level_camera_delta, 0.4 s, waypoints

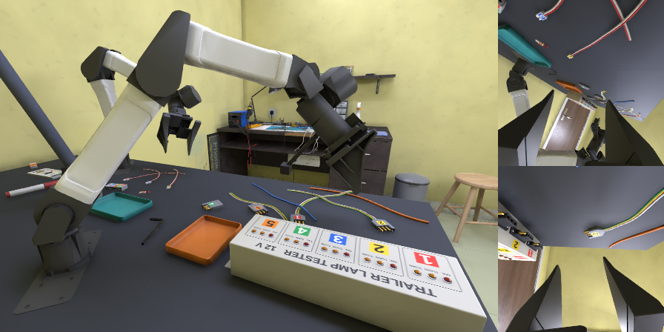R 208 184 447, 62 70 -35, 31 19 93, 62. L -246 183 779, 25 61 -75, 84 25 48, 75. Camera 279, -1 30 96, 100 2 0

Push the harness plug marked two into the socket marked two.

R534480505515529472500
